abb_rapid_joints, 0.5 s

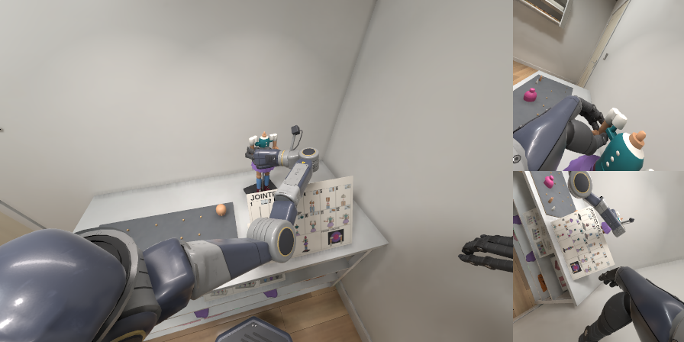R joints 91 66 -45 114 98 -101 -49, 358 -365 374, 30 -17 -94, 51 86 1, 96, tips 15 -12 123, 21 106 124, 4 106 125, -13 107 122, -28 104 102. L joints -31 64 39 35 -111 -97 162, 647 250 311, 61 70 -36, 72 -68 -10, 11, tips 17 -34 125, 25 -62 126, 6 -58 124, -11 -43 56, -22 -42 51. Torso joints 601. Base. Camera 109 27 729, 69 27 -68, 36 -93 0
T_ROB_R: MoveAbsJ [91.1,65.6,-44.8,113.7,97.9,-100.5,-49.1], vmax, fine, tool0;
T_ROB_R: g_MoveTo 96.0;
T_ROB_R: Set_thumb [14.9,-12.1,123.1];
T_ROB_R: Set_index [21.1,105.7,124.2];
T_ROB_R: Set_middle [4.0,106.3,125.3];
T_ROB_R: Set_ring [-12.5,106.7,121.6];
T_ROB_R: Set_little [-28.1,104.4,102.2];
T_ROB_L: MoveAbsJ [-30.5,63.8,38.7,34.6,-111.0,-96.6,161.6], vmax, fine, tool0;
T_ROB_L: g_MoveTo 10.5;
T_ROB_L: Set_thumb [16.8,-34.3,124.6];
T_ROB_L: Set_index [24.7,-61.7,126.0];
T_ROB_L: Set_middle [6.1,-57.9,124.0];
T_ROB_L: Set_ring [-10.6,-42.7,56.0];
T_ROB_L: Set_little [-22.2,-42.3,50.8];
Set_torso [601.1];
Set_base [0.0,0.0,0.0];

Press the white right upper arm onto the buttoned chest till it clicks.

T_ROB_R: MoveAbsJ [91.1,65.7,-44.8,113.7,97.9,-100.6,-49.1], vmax, fine, tool0;
T_ROB_R: Set_thumb [14.9,-12.0,123.1];
T_ROB_L: MoveAbsJ [-30.7,64.1,38.4,35.5,-110.8,-97.0,160.1], vmax, fine, tool0;
T_ROB_L: g_MoveTo 0.0;
T_ROB_L: Set_thumb [11.8,-47.1,120.4];
T_ROB_L: Set_index [22.7,-53.0,123.0];
T_ROB_L: Set_middle [5.8,-53.0,121.8];
T_ROB_L: Set_ring [-10.3,-42.6,56.2];
T_ROB_L: Set_little [-21.6,-41.8,51.0];
Set_base [-0.1,-0.1,0.0];
